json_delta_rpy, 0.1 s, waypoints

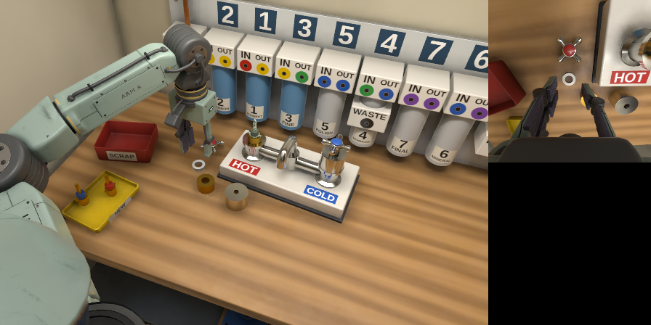R 728 120 71, 0 0 -100, -13 -99 0, 42. Camera 154 -195 689, 65 23 -72, 34 -94 1

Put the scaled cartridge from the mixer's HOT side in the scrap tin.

{"arm": {"position": {"x": 13.3, "y": -29.7, "z": 66.9}, "rotation": {"roll": 0.1, "pitch": 0.1, "yaw": 0.0}}}
